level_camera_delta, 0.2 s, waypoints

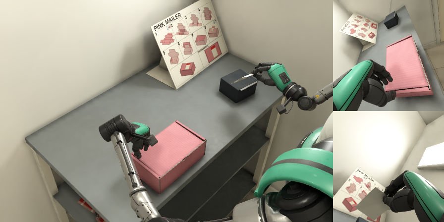R 341 776 1069, -54 45 71, -28 -89 35, 0, tips 16 43 123, 21 53 125, 5 52 125, -12 46 120, -27 49 109. L -78 839 736, 2 100 0, -39 1 -92, 21, tips 15 -29 124, 21 -65 125, 4 -65 125, -12 -65 122, -27 -68 110. Base. Camera 983, 0 67 74, 100 0 0

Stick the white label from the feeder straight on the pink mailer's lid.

R460498464498502498500t501522490i498484493m500492496r500500500l500501500 L516502512500502500499t500500500i500500500m500499500r500499500l500501500 B500500500
